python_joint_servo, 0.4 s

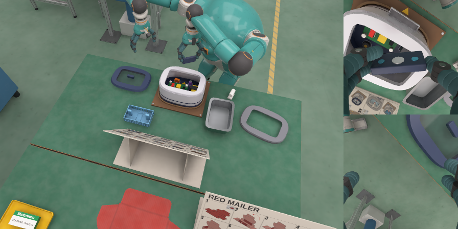R joints 113 83 -54 119 -69 105 -102, 425 -233 174, 0 0 -100, 98 -19 0, 109, tips 0 -63 145, 12 62 146, -12 62 147. L joints 139 50 -65 118 -63 101 -110, 347 31 216, 9 5 -99, -84 55 -4, 58, tips 0 39 145, 12 -30 146, -12 -43 147. Torso joints 353. Base. Camera 1025 588 1100, -36 -37 -86, -71 70 0
right.servo_j([1.969, 1.448, -0.934, 2.076, -1.200, 1.833, -1.780])
right.gripper.move(0.109)
right.move_thumb(0.000, -0.063, 0.145)
right.move_index(0.012, 0.062, 0.146)
right.move_middle(-0.012, 0.062, 0.147)
left.servo_j([2.431, 0.866, -1.133, 2.066, -1.095, 1.755, -1.911])
left.gripper.move(0.058)
left.move_thumb(0.000, 0.039, 0.145)
left.move_index(0.012, -0.030, 0.146)
left.move_middle(-0.012, -0.043, 0.147)
torso.move(0.353)
base.move(0.000, 0.000, 0.000)

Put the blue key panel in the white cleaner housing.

right.servo_j([1.971, 1.447, -0.934, 2.076, -1.199, 1.834, -1.778])
right.gripper.move(0.108)
right.move_thumb(0.000, -0.064, 0.145)
right.move_middle(-0.012, 0.063, 0.146)
left.servo_j([2.322, 0.736, -1.104, 2.150, -1.204, 1.732, -2.364])
left.gripper.move(0.046)
left.move_thumb(0.000, 0.033, 0.146)
left.move_index(0.012, -0.033, 0.145)
left.move_middle(-0.012, -0.033, 0.146)
